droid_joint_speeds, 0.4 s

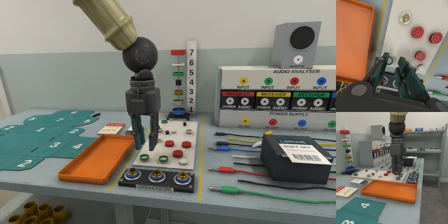R joints 130 -1 -44 123 -115 36 117, 509 -533 66, -1 0 -100, -48 -88 1, 26. Torso joints 615. Base. Camera 5 -450 316, 91 -27 -31, -29 -96 -3

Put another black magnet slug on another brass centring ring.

[-0.24, 0.06, -0.12, -0.52, -0.17, 0.29, 0.34, 0.77, 0.004, 0.000, 0.000, 0.000]
